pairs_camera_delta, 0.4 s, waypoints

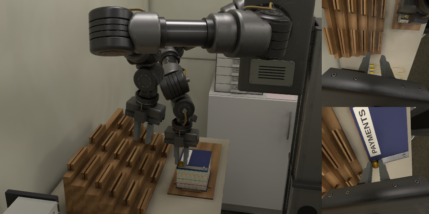R 70 188 1429, 0 92 39, 96 11 -26, 19. L -56 94 1268, -11 87 48, 92 27 -28, 28. Base. Camera 830, 0 -92 -38

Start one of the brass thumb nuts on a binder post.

R: position x=+0 y=+1 z=-1 rotation rx=-0.4 ry=+45.5 rz=+19.0 grip=-19 | L: position x=+1 y=+0 z=+1 | base forward=+0 left=+0 turn_left=+0.0
